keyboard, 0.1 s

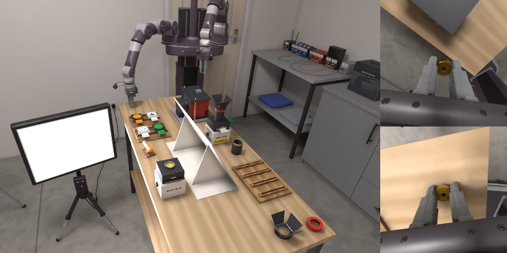R -353 792 1530, 0 100 1, -38 0 92, 24. L 110 572 1599, 0 99 -13, -75 9 66, 24. Base. Camera 810, 2 53 85, 100 -4 0

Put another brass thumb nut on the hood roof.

R> r4 x24 L> x24
